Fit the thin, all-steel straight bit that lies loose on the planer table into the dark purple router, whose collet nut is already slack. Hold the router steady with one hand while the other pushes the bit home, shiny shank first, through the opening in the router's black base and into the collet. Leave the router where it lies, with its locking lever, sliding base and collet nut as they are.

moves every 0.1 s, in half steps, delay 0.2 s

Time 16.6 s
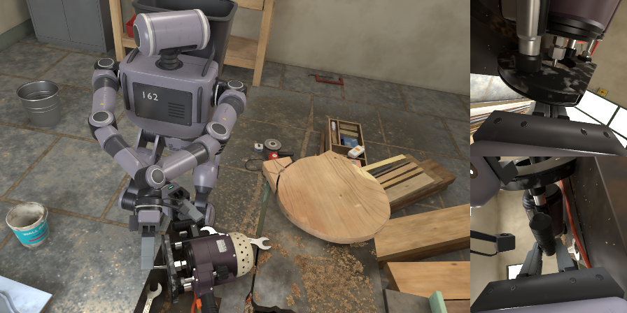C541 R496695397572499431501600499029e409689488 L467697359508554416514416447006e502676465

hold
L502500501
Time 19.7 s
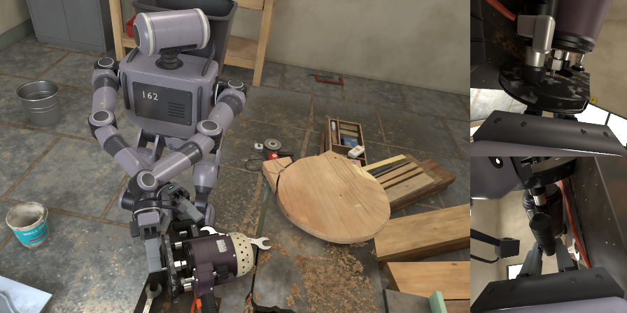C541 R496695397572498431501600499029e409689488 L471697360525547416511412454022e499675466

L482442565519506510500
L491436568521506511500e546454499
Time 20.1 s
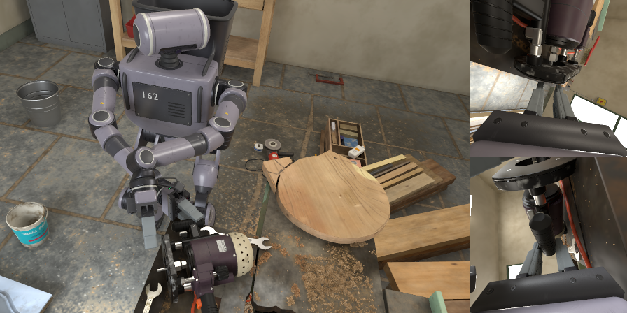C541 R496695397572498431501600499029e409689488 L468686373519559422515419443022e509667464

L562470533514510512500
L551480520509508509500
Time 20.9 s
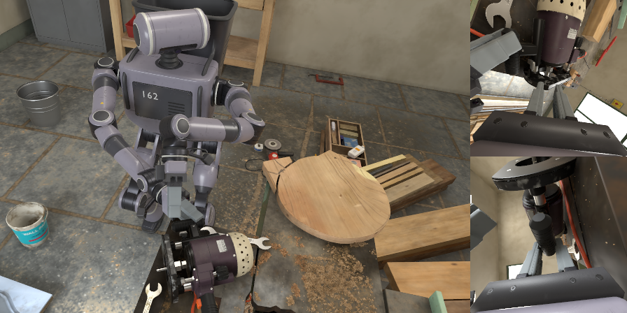C541 R496695397572498431501600499029e409689489 L480677383507570429518430431022e528664465

R500504500502500501516
hold
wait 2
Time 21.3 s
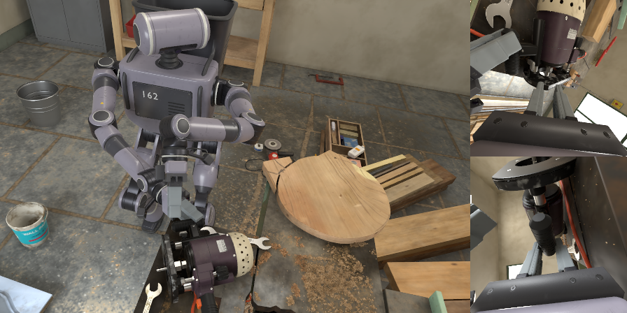C541 R496695397572498431501600499029e409689489 L480677383507570429518429431022e528664465

hold
L500500500
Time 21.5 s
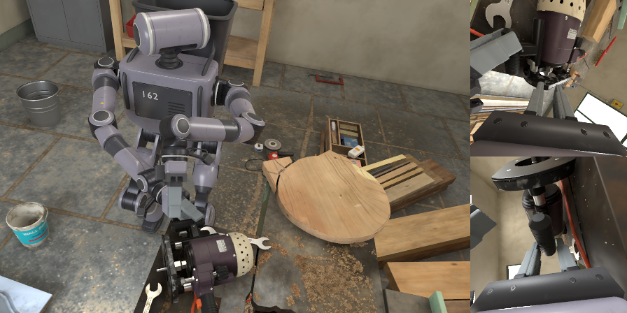C541 R496696397572499431501600499045e409689489 L480677383507570429518430431022e528664465

R505504507502500501500
R502504517e486556506
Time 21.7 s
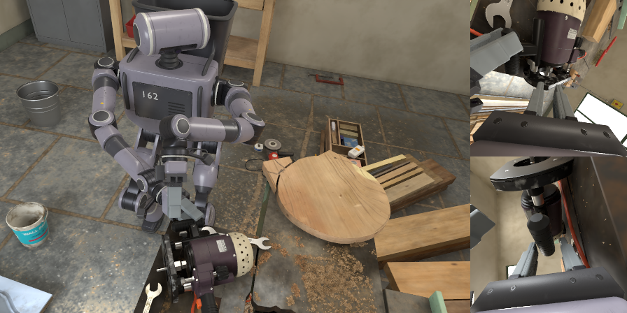C541 R496696397572499431500600499045e409689488 L480677383507570429518429431022e528664465

R483498518500498500500e480586517
R462490521
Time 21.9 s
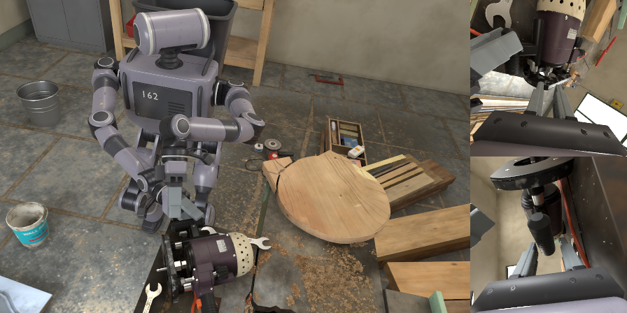C541 R497697398573500431500600500045e408694489 L480677383507570429518429432022e528665465

R455488530498500499500
R451478537
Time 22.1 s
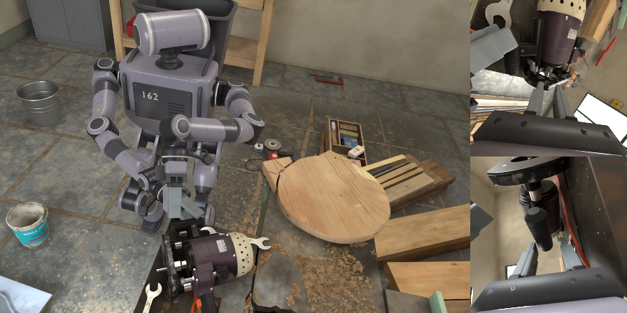C541 R495696400573500431500600501045e405704491 L480677382507570429518429431022e527665465

R453470545
R454470544
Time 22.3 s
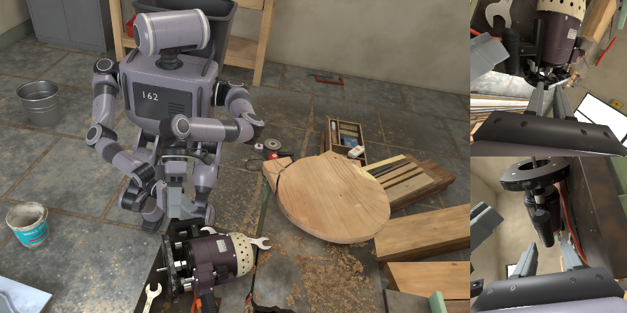C541 R489695403572500431500600500045e401712494 L480677383507570429518429431022e527665465

R466476534500500500500
R483486518
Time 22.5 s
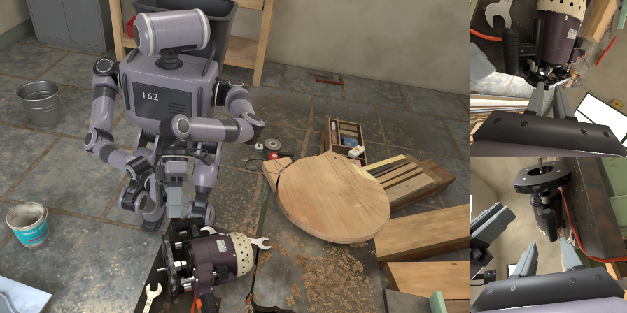C541 R483691408572500431500600499045e397717497 L480677383507570429518429432022e527665465

R498494508
hold
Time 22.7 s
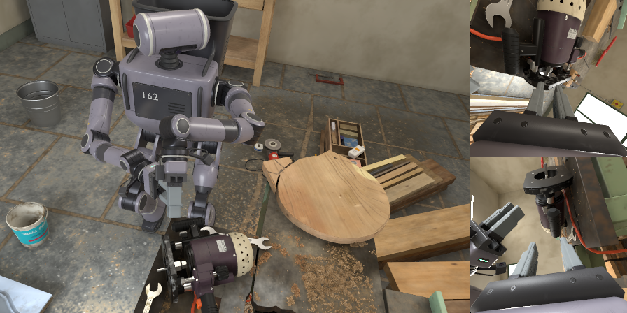C541 R480689412572500430500600500045e395719498 L480677383507570429518429431022e528665465

hold
hold
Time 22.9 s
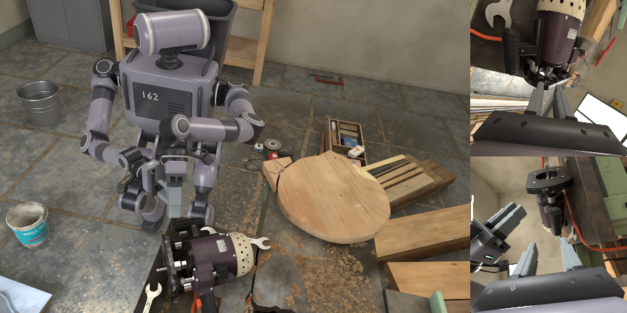C541 R480689412572500431500600500045e395719498 L480677382507570429518429431022e527665465

R500500500
hold
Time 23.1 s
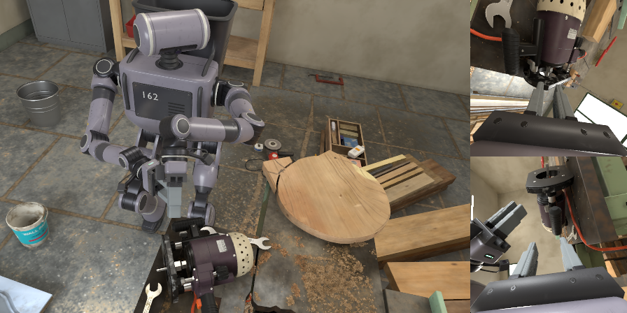C541 R480689412572500431500600500045e395719498 L480677383507570429518429431022e527665465

hold
hold
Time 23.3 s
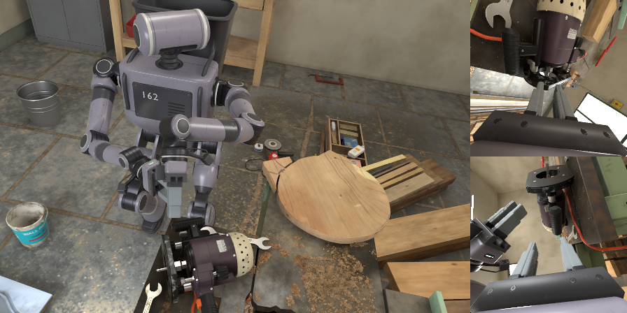C541 R480689412572500431500600500045e395718498 L480677383507570429518429431022e528665465

hold
hold
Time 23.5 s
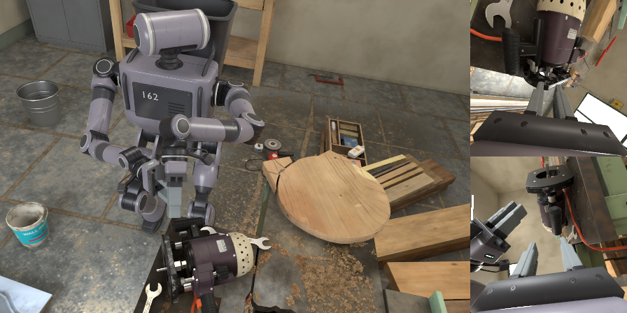C541 R480689412572500431500600500045e395718498 L480677383507570429518429431022e528665465

hold
hold
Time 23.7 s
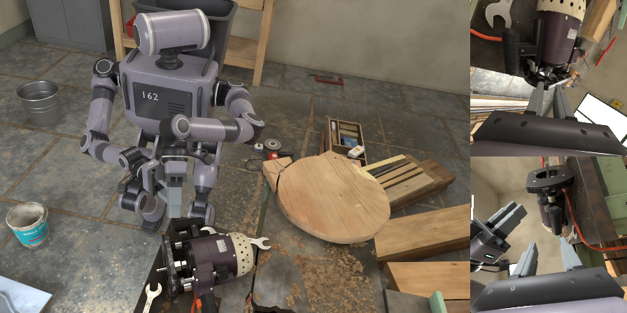C541 R480689412572500431500600500045e395718498 L480677383507570429518429431022e528665465

done
